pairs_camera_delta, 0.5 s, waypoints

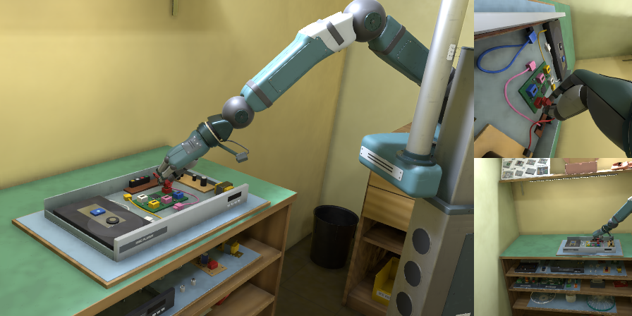R -169 52 1105, -52 60 61, -65 19 -74, 4, tips 15 34 124, 16 61 126, 6 44 66. Base. Camera 490, 10 -94 -33

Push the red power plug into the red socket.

position x=+1 y=+7 z=+3 rotation rx=-1.5 ry=+1.2 rz=-0.1 grip=-4 thumb thumb_x=+1 thumb_y=+4 thumb_z=-1 index index_x=-1 index_y=-4 index_z=-1 middle middle_x=+0 middle_y=+0 middle_z=+2 | base forward=+0 left=+0 turn_left=+0.0
